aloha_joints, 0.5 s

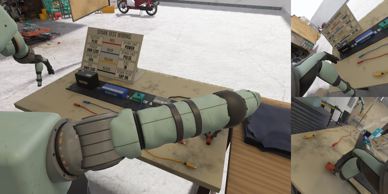R joints 61 92 -90 51 -58 109 35, 360 -587 22, -25 8 -97, 32 95 0, 6, tips 15 29 103, 17 46 104, 3 49 104. L joints 118 61 -80 126 107 -101 124, 458 82 221, 0 0 -100, -100 0 0, 81, tips 13 10 103, 18 -89 104, 3 -90 105. Torso joints 189. Base. Camera -166 -334 572, 82 2 -57, 3 -100 1
[2.052, 1.062, -1.402, 2.200, 1.867, -1.755, 2.168, 1.00, 0.013, 0.010, 0.103, 0.018, -0.089, 0.104, 0.003, -0.090, 0.105, 1.070, 1.614, -1.578, 0.885, -1.020, 1.901, 0.610, 0.08, 0.015, 0.029, 0.103, 0.017, 0.046, 0.104, 0.003, 0.049, 0.104, 0.189, 0.000, 0.000, 0.000]

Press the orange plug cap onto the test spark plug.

[2.055, 1.060, -1.402, 2.196, 1.870, -1.757, 2.166, 1.00, 0.013, 0.010, 0.103, 0.018, -0.089, 0.104, 0.003, -0.090, 0.105, 1.072, 1.611, -1.578, 0.879, -1.026, 1.908, 0.606, 0.00, 0.013, 0.032, 0.103, 0.018, 0.045, 0.104, 0.004, 0.049, 0.104, 0.188, 0.000, 0.000, 0.001]
